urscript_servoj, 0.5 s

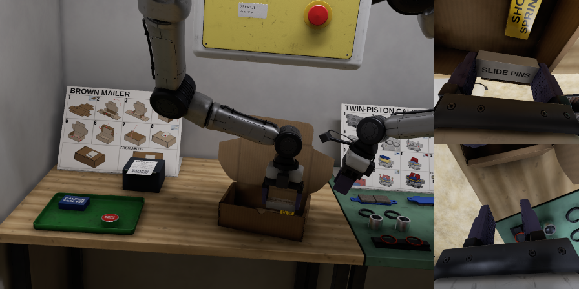R joints 18 54 -71 116 43 -53 -23, 278 -201 159, 4 33 -94, 99 -12 0, 40. L joints 35 9 -97 87 34 -76 83, 270 -47 94, 0 0 -100, -10 -99 0, 79. Torso joints 663. Base. Camera -938 -27 664, 93 13 -33, 16 -99 6
servoj([0.3120, 0.9422, -1.2388, 2.0187, 0.7485, -0.9185, -0.3995]) # right
rq_move(147) # right
servoj([0.6022, 0.1617, -1.6956, 1.5264, 0.5983, -1.3315, 1.4563]) # left
rq_move(41) # left
set_torso([0.663])
set_base([0.000, 0.000, 0.0000])

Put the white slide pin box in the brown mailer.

servoj([0.3116, 0.9425, -1.2389, 2.0184, 0.7488, -0.9174, -0.4001]) # right
servoj([0.5556, 0.1286, -1.7017, 1.3751, 0.5718, -1.2251, 1.4064]) # left
rq_move(49) # left
set_base([0.000, 0.000, -0.0003])
